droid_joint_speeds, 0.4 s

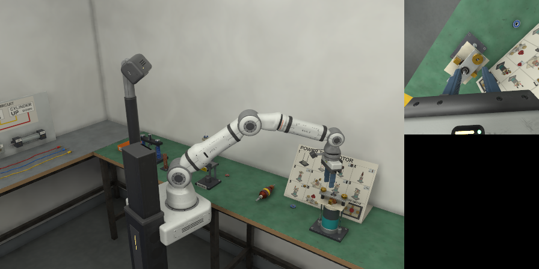R joints 44 46 60 0 74 -10, 547 -476 1057, 0 0 -100, 56 83 0, 41. Torso joints 528. Base. Camera -795 -1213 1899, 59 71 -38, 77 -64 -3

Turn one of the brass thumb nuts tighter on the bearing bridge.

[-0.02, -0.05, 0.10, 0.00, -0.06, -0.69, 0.63, 0.000, 0.000, 0.000, 0.000]
